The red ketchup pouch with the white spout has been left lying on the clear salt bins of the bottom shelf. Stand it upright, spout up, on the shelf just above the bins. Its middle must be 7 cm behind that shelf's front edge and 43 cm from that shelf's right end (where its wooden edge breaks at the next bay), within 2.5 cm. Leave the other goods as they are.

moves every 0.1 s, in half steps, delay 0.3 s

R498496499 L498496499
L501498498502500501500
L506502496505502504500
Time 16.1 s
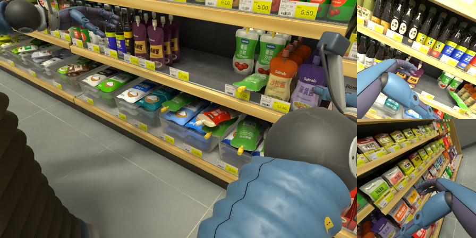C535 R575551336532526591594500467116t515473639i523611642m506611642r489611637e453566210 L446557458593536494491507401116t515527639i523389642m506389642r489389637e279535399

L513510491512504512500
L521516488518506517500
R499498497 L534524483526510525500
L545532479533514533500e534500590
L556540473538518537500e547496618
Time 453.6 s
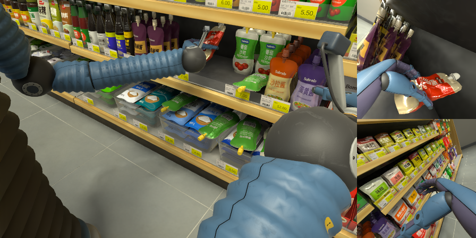C535 R575551336532526591594500467116t515473639i523611642m506611642r489611637e452567210 L529590508565520574575498434046t514502644i523442642m506440642r490436638e397578418

hold
hold
hold
hold
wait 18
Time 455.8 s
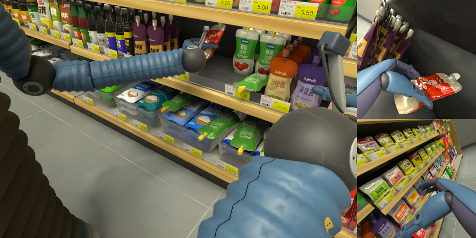C535 R575551336532526591594500467116t515473639i523611642m506611642r489611637e452567210 L529590508565519574576498434046t514502644i523442642m506440642r490436638e397578418

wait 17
L504488506
L508482512503498499500
L510480518
L513482519503498499500
L513490519502498501500
L514500517
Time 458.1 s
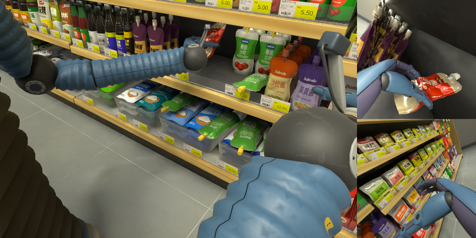C535 R575551336532526591594500467116t515473639i523611642m506611642r489611637e452567210 L530588511564519575576499435046t514502644i523442642m506440642r490436638e399577419

L512506517
L512506517e519490515
L512508517
L512508517
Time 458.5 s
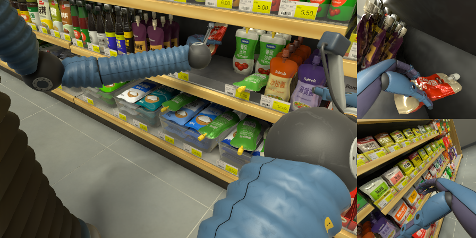C535 R575551336532526591594500467116t515473639i523611642m506611642r489611637e452567210 L533589515563518575577500436046t514502644i523442642m506440642r490436638e404576421

L513506515
L511504514
L509504513
L509502513
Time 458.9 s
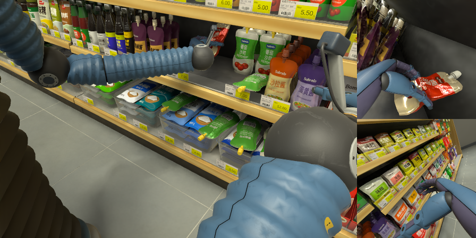C535 R575551336532526591594500467116t515473639i523611642m506611642r489611637e452567210 L536592519563518575577500436045t514502644i523442642m506440642r490436638e407574423

L511500514
L509500513
L508500512
L508498510
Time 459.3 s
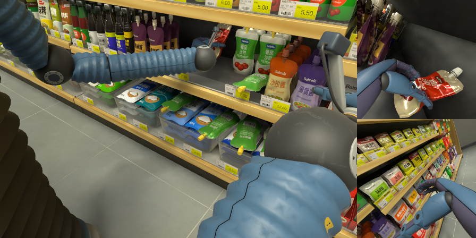C535 R575551336532526591594500467116t515473639i523611642m506611642r489611637e452567210 L538594522563518575577500436045t514502644i523443641m506440642r490436638e411573424

L508496510
L507496510
hold
L502494501
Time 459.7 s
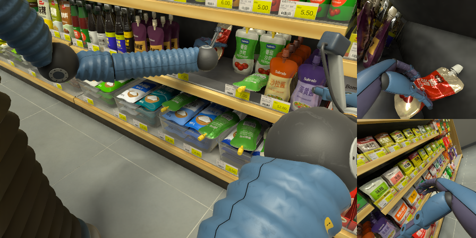C535 R575551336532526591594500467116t515473639i523611642m506611642r489611637e452567210 L540595525563518575577500436045t514502644i523444641m506440643r490436638e413571426

hold
hold
hold
hold
hold
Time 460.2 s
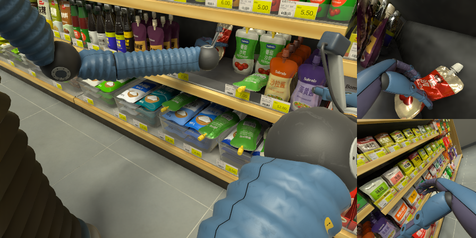C535 R575551336532526591594500467116t515473639i523611642m506611642r489611637e452567210 L541595525563518575577500436044t514502644i523444641m506440643r490436638e414571426

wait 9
L500496500
L499498502499500502500
L501498503
hold
L500496500
hold
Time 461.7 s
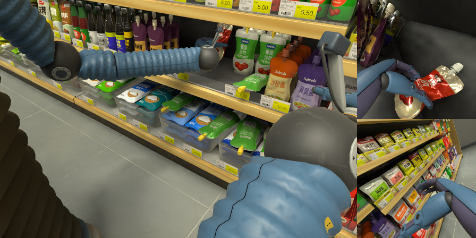C535 R575551336532526591594500467116t515473639i523611642m506611642r489611637e452567210 L541595526563519575577500436045t514502644i523444641m506440643r490436638e415571426

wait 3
L500496500i499502499m500503498r500501500
Lt501499502i500488502m500490500r500489501
Lt500511500i501467503m500471501r500475502
Lt501512498i500465502m500467500r500470500
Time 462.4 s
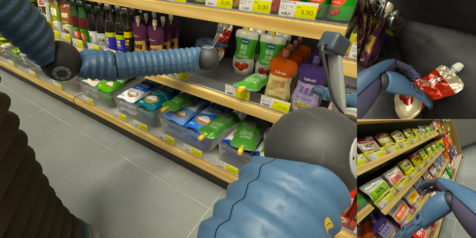C535 R575551336532526591594500467116t515473639i523611642m506611642r489611637e452567210 L541596526563519575577500436045t514502644i522443641m506440642r490436638e415571426

Lt500516495i500467498m500475499r500479499
Lt501513495i500484498m500485498r500486498
Lt500506498i500494499m500493499
Lt500500501
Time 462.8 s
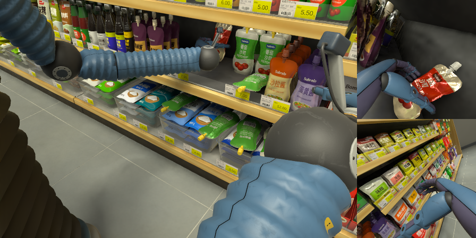C535 R575551336532526591594500467116t515473639i523611642m506611642r489611637e452567210 L541596526563519575577500436100t515518641i523401642m506404643r490404638e415571426

hold
Lt500498500
Lt500498500
hold
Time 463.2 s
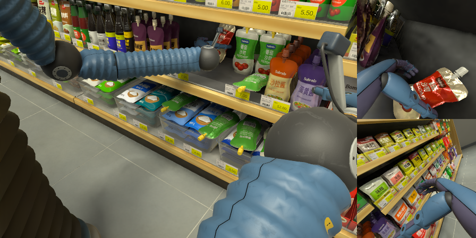C535 R575551336532526591594500467116t515473639i523611642m506611642r489611637e452567210 L541596526563519575577500436106t515520641i523399642m506399642r490399638e415571426

hold
hold
Lt500499500
hold
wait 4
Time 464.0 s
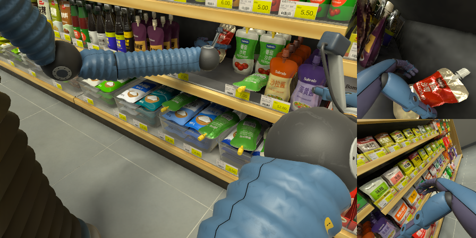C535 R575551336532526591594500467116t515473639i523611642m506611642r489611637e452567210 L541596526563519575577500436104t515518641i523399642m506399642r490399638e415571426

Lt500500501
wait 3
Lt500499500
hold
hold
